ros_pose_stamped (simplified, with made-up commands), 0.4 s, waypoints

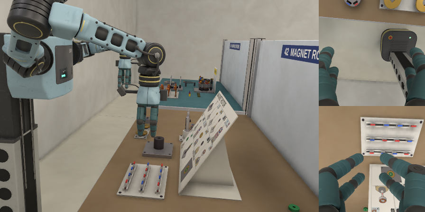R 473 -332 1053, 0 0 -100, 3 100 0, 24, tips 19 -20 131, 19 20 131, -19 20 131, -19 -20 131. L 309 349 1077, 0 0 -100, 0 -100 0, 112, tips 19 66 131, 19 -66 131, -19 -66 131, -19 66 131. Base. Camera 509 -1116 1314, -1 97 -23, 100 2 5
right_pose: {position: {x: 0.4726, y: -0.3321, z: 1.0530}, orientation: {x: 0.016, y: 1.000, z: 0.002, w: 0.002}}
right_gripper: {position: 0.0240}
right_thumb: {thumb_x: 0.0186, thumb_y: -0.0202, thumb_z: 0.1309}
right_index: {index_x: 0.0186, index_y: 0.0201, index_z: 0.1310}
right_middle: {middle_x: -0.0186, middle_y: 0.0201, middle_z: 0.1310}
right_ring: {ring_x: -0.0186, ring_y: -0.0201, ring_z: 0.1310}
left_pose: {position: {x: 0.3094, y: 0.3489, z: 1.0765}, orientation: {x: -1.000, y: 0.000, z: 0.000, w: 0.001}}
left_gripper: {position: 0.1117}
left_thumb: {thumb_x: 0.0186, thumb_y: 0.0661, thumb_z: 0.1310}
left_index: {index_x: 0.0186, index_y: -0.0661, index_z: 0.1311}
left_middle: {middle_x: -0.0186, middle_y: -0.0661, middle_z: 0.1311}
left_ring: {ring_x: -0.0186, ring_y: 0.0661, ring_z: 0.1310}
base: {forward: 0.0000, left: 0.0000, turn_left: 0.000}

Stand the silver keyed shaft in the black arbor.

right_pose: {position: {x: 0.4734, y: -0.3314, z: 1.0529}, orientation: {x: 0.016, y: 1.000, z: 0.002, w: 0.001}}
right_gripper: {position: 0.0244}
right_thumb: {thumb_x: 0.0186, thumb_y: -0.0204, thumb_z: 0.1309}
right_index: {index_x: 0.0186, index_y: 0.0204, index_z: 0.1311}
right_middle: {middle_x: -0.0186, middle_y: 0.0204, middle_z: 0.1311}
right_ring: {ring_x: -0.0186, ring_y: -0.0204, ring_z: 0.1311}
left_pose: {position: {x: 0.3102, y: 0.3496, z: 1.0760}, orientation: {x: -1.000, y: 0.000, z: 0.001, w: 0.001}}
base: {forward: 0.0133, left: 0.0545, turn_left: 0.124}
